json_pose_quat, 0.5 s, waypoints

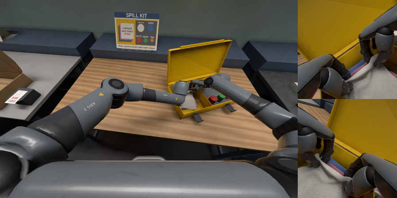R 608 -318 64, -11 20 -97, 93 37 -3, 0, tips 17 39 123, 24 56 125, 6 55 124, -14 42 56. L 584 -227 64, 0 -23 -97, -100 -8 2, 0, tips 18 -40 122, 24 -58 125, 6 -55 123, -14 -42 56. Base. Head 0 55. Camera 122 0 656, 57 0 -82, 0 -100 0
{"right": {"position": [0.608, -0.318, 0.064], "rotation": [0.104, -0.558, -0.822, -0.052], "gripper": 0.000, "thumb": [0.017, 0.039, 0.123], "index": [0.024, 0.056, 0.125], "middle": [0.006, 0.055, 0.124], "ring": [-0.014, 0.042, 0.056]}, "left": {"position": [0.584, -0.227, 0.064], "rotation": [0.084, 0.732, -0.672, 0.078], "gripper": 0.000, "thumb": [0.018, -0.040, 0.122], "index": [0.024, -0.058, 0.125], "middle": [0.006, -0.055, 0.123], "ring": [-0.014, -0.042, 0.056]}, "base": [0.000, 0.000, 0.000], "head": [0.001, 0.961]}

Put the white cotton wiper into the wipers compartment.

{"right": {"position": [0.609, -0.319, 0.066], "rotation": [0.101, -0.558, -0.822, -0.057], "thumb": [0.017, 0.037, 0.122], "index": [0.025, 0.059, 0.124], "middle": [0.006, 0.060, 0.124], "ring": [-0.014, 0.040, 0.062]}, "left": {"position": [0.586, -0.225, 0.065], "rotation": [0.077, 0.731, -0.673, 0.080], "gripper": 0.001, "thumb": [0.018, -0.037, 0.122], "index": [0.025, -0.060, 0.124], "middle": [0.006, -0.059, 0.123], "ring": [-0.014, -0.041, 0.062]}}
